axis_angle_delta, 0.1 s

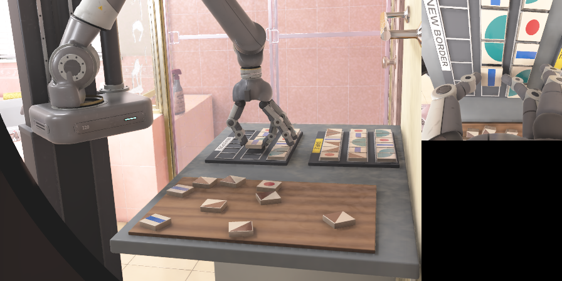R 259 433 51, 1 2 -100, 78 62 2, 43, tips 0 -35 176, 30 106 170, 0 31 178, -30 106 170. Base. Camera 1471 -527 472, -80 53 -26, 57 82 -6

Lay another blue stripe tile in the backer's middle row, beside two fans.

position: 0.1 -0.1 -0.2; gripper: 2.8; thumb: 0.0 0.5 -0.1; index: 0.0 0.0 0.0; middle: 0.0 -0.7 -0.2; ring: 0.0 0.0 0.0
base: 0.0 0.0 0.0
